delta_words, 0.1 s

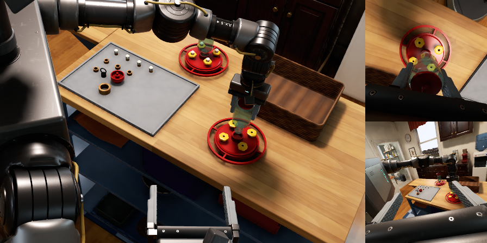R 58 609 386, -3 7 100, 100 1 3, 110. L 257 950 907, 0 100 0, -91 0 41, 56. Camera 1985, 5 74 67, 100 -7 0

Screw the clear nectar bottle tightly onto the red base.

R away 2 tipaway 0 L away 2 tipaway 0 close 10
